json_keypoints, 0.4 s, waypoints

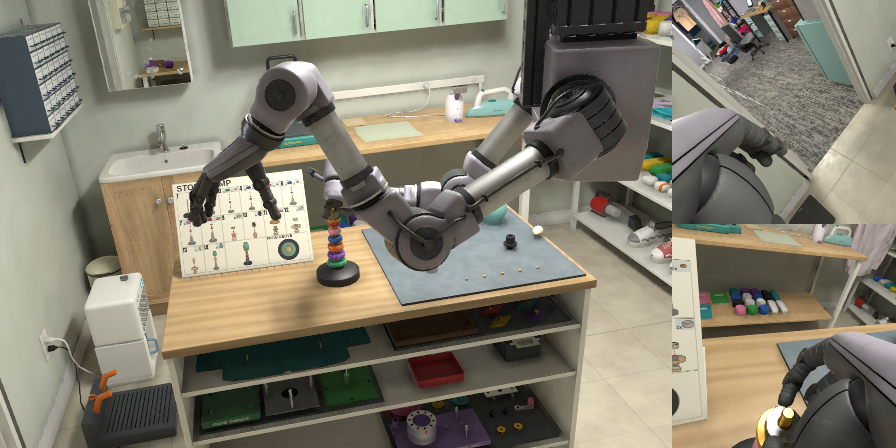R 605 -319 205, 37 -8 -93, -31 -95 -4, 16, tips 20 24 108, 23 67 111, 5 45 63, -12 43 56, -28 40 51. L 593 425 535, 0 0 -100, -100 0 0, 96, tips 15 12 123, 26 -105 124, 5 -106 125, -16 -106 122, -40 -102 103. Base. Camera 254 1270 901, 19 -89 -41, -98 -18 -8
{"right": {"points": [561.1, -308.7, 316.0, 610.7, -301.6, 205.5, 599.3, -336.2, 204.1], "thumb": [20.5, 24.1, 108.0], "index": [22.7, 66.6, 110.6], "middle": [5.0, 44.6, 62.8], "ring": [-11.8, 43.2, 55.9], "little": [-27.7, 40.1, 50.9]}, "left": {"points": [592.7, 424.5, 655.2, 534.7, 424.5, 535.2, 650.7, 424.5, 535.2], "thumb": [15.0, 12.0, 123.1], "index": [25.9, -105.4, 124.4], "middle": [5.0, -106.2, 125.3], "ring": [-16.1, -106.4, 121.7], "little": [-39.7, -102.0, 103.2]}, "base": [0.0, 0.0, 0.000]}

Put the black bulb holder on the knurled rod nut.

{"right": {"points": [554.2, -306.7, 317.8, 604.9, -297.2, 207.4, 591.2, -336.7, 205.7], "thumb": [16.9, 20.5, 108.6], "index": [23.2, 71.9, 109.5], "middle": [5.0, 43.3, 72.2], "ring": [-11.6, 40.1, 64.9], "little": [-27.5, 38.2, 58.0]}, "left": {"points": [592.5, 424.5, 654.9, 534.6, 424.5, 534.9, 650.6, 424.6, 535.0]}, "base": [0.1, -0.1, 0.000]}
